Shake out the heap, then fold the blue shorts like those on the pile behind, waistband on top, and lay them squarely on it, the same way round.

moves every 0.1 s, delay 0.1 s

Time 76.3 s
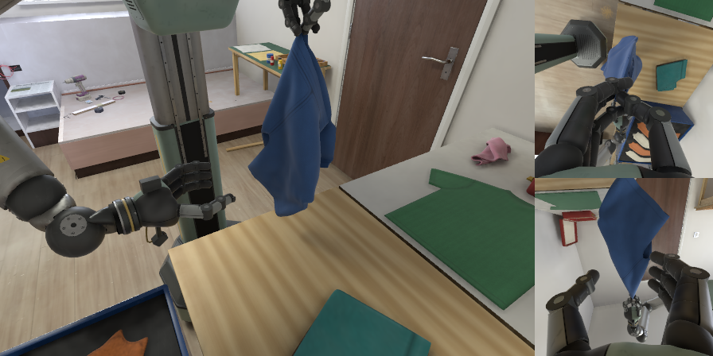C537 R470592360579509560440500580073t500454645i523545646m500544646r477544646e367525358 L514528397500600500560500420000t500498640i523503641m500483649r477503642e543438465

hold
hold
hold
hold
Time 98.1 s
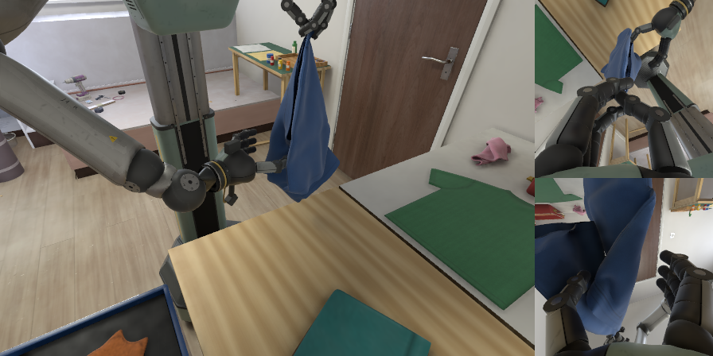C537 R497590392564508576423500564100t500440646i523558647m500558647r477558647e391527354 L514529397500600500401500514000t500497640i523504641m500483649r477504642e530426469

R502492499
R501490500
R501489500
R501490500
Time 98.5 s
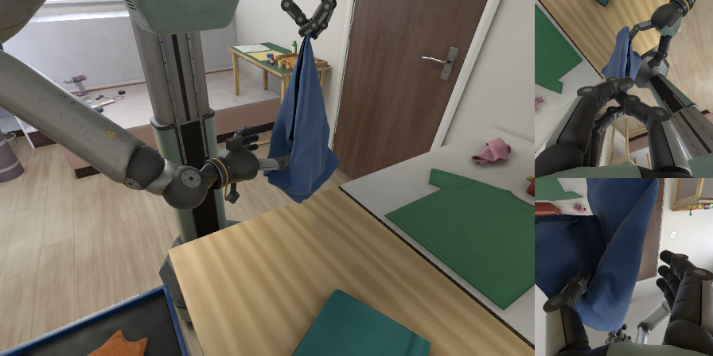C537 R498587391564508576424500564100t500440646i523558647m500558647r477558647e390526353 L514529397500600500401500514000t500497640i523504641m500483649r477504642e530426469

R500492501
R500495502
hold
hold
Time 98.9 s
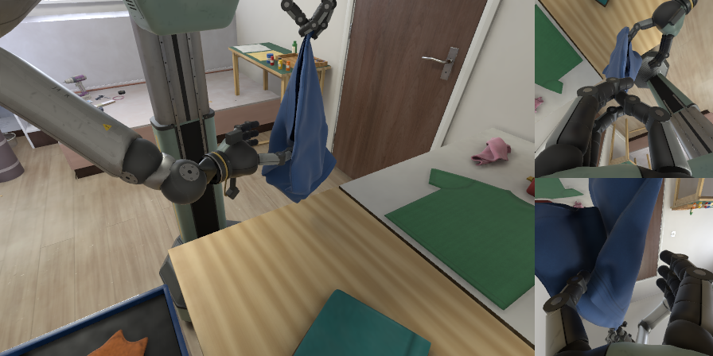C537 R499584391564508576424500564100t500440646i523558647m500558647r477558647e389524353 L514529397500600500401500514000t500497640i523504641m500483649r477504642e530426469

hold
hold
hold
hold
hold
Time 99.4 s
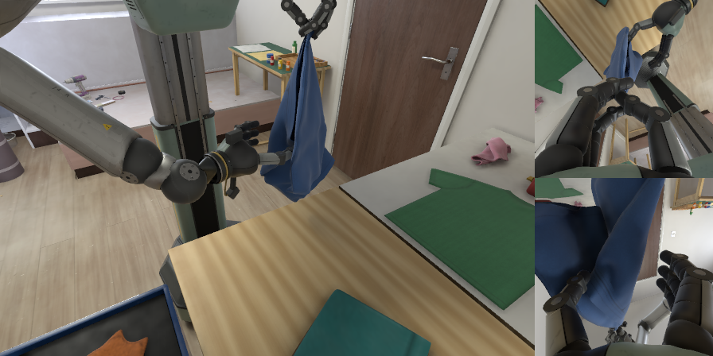C537 R499583391564508576424500564100t500440646i523558647m500558647r477558647e389524353 L514529397500600500401500514000t500497640i523504641m500483649r477504642e530426469

hold
hold
hold
hold
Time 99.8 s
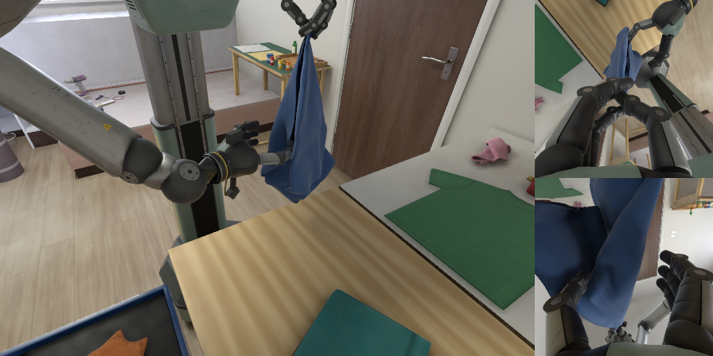C537 R499583391564508576424500564100t500440646i523558647m500558647r477558647e389524353 L514529397500600500401500514000t500497640i523504641m500483649r477504642e530426469

R501499501500498500500
R502499501500496500500
R504499501501494499500
R505500501502493499500
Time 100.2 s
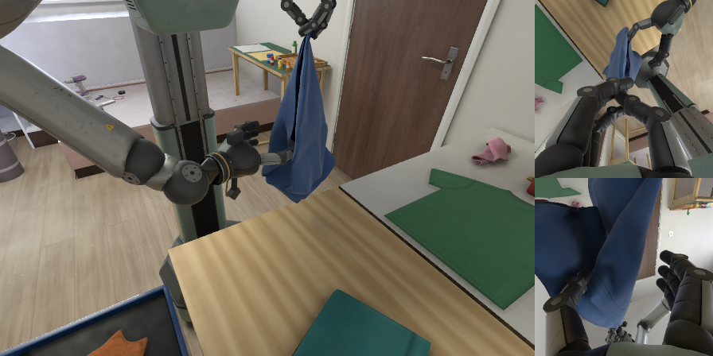C537 R499583390562508578422500562100t500440646i523558647m500558647r477558647e391524353 L514529397500600500401500514000t500497640i523504641m500483649r477504642e530426469

R505500500502491499500
R505499499502490499500
R504498498501490499500
R502498496500489499500
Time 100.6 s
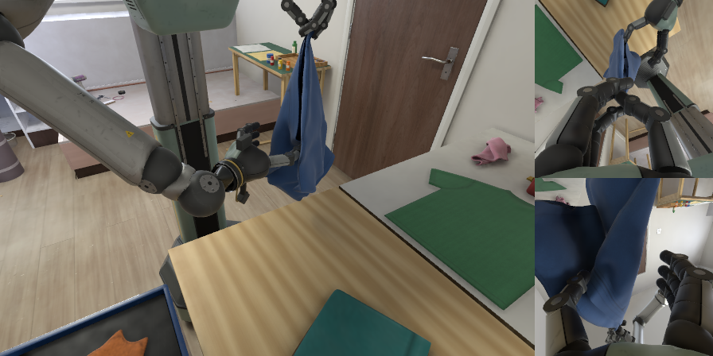C537 R501584390551504586414500552100t500440646i523558647m500558647r477558647e400526353 L514529397500600500401500514000t500497640i523504641m500483649r477504642e530426469

R501498495500489499500
R501497495500489500500
R500497496500490500500
R500496498500492500500
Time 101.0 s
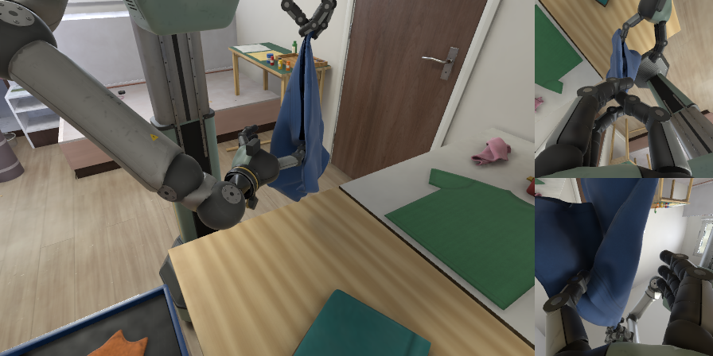C537 R501583387537504593407500537100t500440646i523558647m500558647r477558647e411525354 L514529397500600500401500514000t500497640i523504641m500483649r477504642e530426469

R500494500500495500500
R500492501
R499491502
R499491502
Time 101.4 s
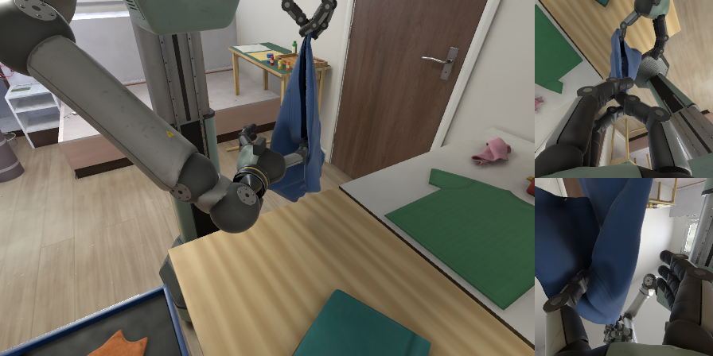C537 R501581386529503596404500529100t500440646i523558647m500558647r477558647e416524355 L514529397500600500401500514000t500497640i523504641m500483649r477504642e530426469

R499492502
R499494502
R500496502
hold
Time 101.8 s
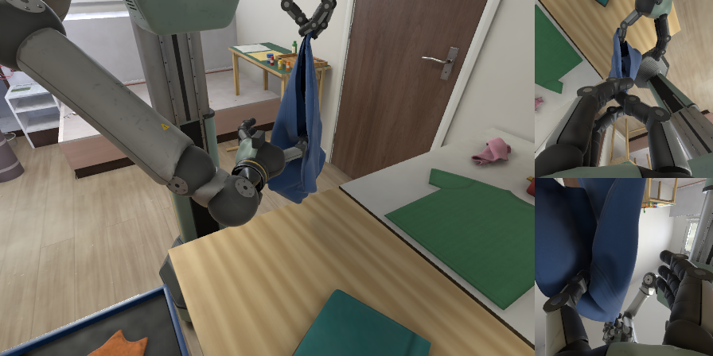C537 R501578387529503596404500529100t500440646i523558647m500558647r477558647e415522354 L514528397500600500401500514000t500497640i523504641m500483649r477504642e530426469

hold
hold
hold
hold
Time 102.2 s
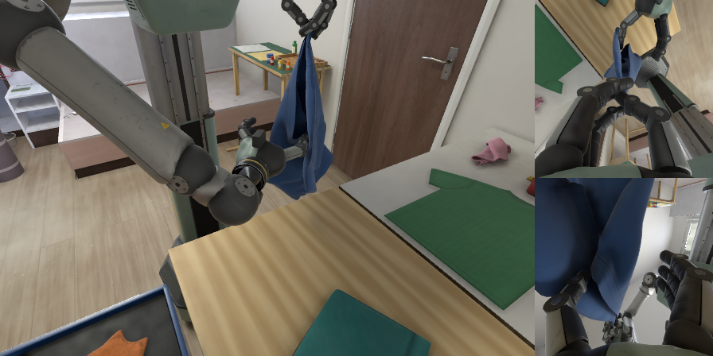C537 R501578387529503596404500529100t500440646i523558647m500558647r477558647e415522354 L514529397500600500401500514000t500497640i523504641m500483649r477504642e530426469

hold
hold
hold
hold
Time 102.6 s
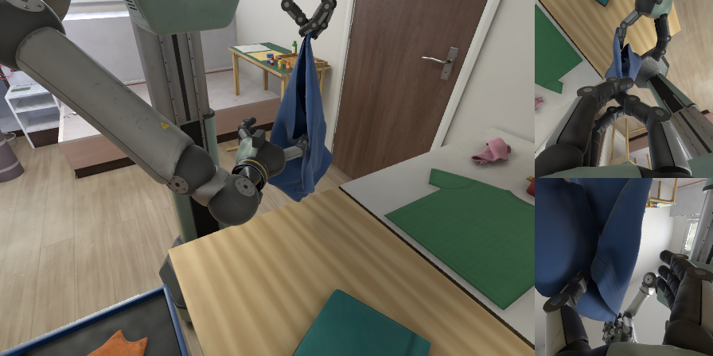C537 R501578387529503596404500529100t500440646i523558647m500558647r477558647e415522354 L514529397500600500401500514000t500497640i523504641m500483649r477504642e530426469

hold
hold
hold
hold
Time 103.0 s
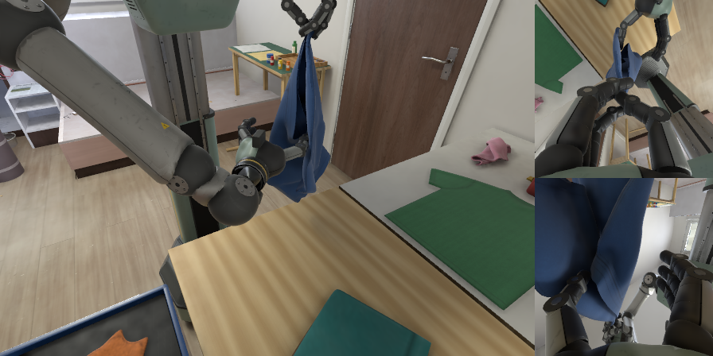C537 R501578387529503596404500529100t500440646i523558647m500558647r477558647e415522354 L514529397500600500401500514000t500497640i523504641m500483649r477504642e530426469

hold
hold
hold
hold
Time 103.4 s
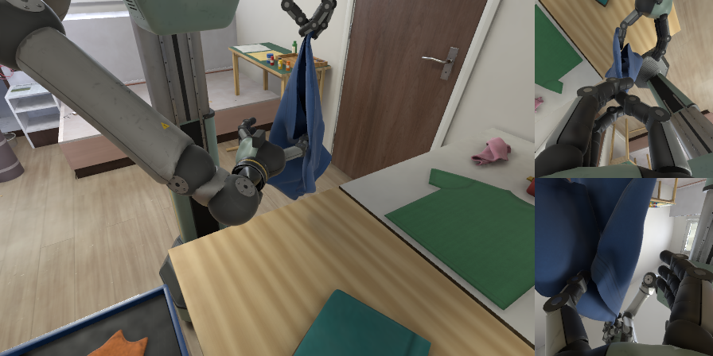C537 R501578387529503596404500529100t500440646i523558647m500558647r477558647e415522354 L514529397500600500401500514000t500497640i523504641m500483649r477504642e530426469

hold
hold
hold
hold
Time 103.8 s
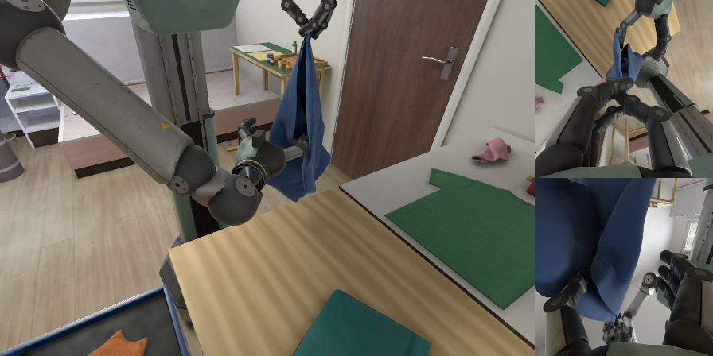C537 R501578387529503596404500529100t500440646i523558647m500558647r477558647e415522354 L514529397500600500401500514000t500497640i523504641m500483649r477504642e530426469

hold
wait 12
L500499502500502500500
R501499501499499500500t500501500i500499500m500499500r500499500 L500499502500505500500
R502498502499498501500t500503500 L499499501500508500500
